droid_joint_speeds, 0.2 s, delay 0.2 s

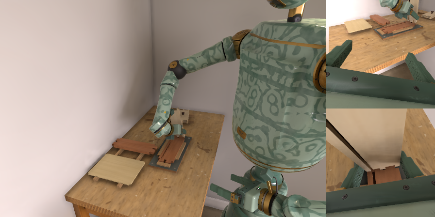R joints 71 27 -121 79 -141 129 128, 306 -318 901, -53 -63 -56, -84 50 23, 70. L joints -34 34 -15 118 125 -33 66, 253 120 962, 54 -82 -18, -83 -49 -26, 110. Torso joints 459. Base. Camera 535 607 1477, -15 -90 -42, -98 17 -2

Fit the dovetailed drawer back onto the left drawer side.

[-0.04, 0.00, 0.00, 0.14, -0.20, 0.00, 0.40, 0.46, 0.00, 0.00, 0.00, 0.00, 0.00, 0.00, 0.00, 0.00, 0.000, 0.000, 0.000, 0.00]
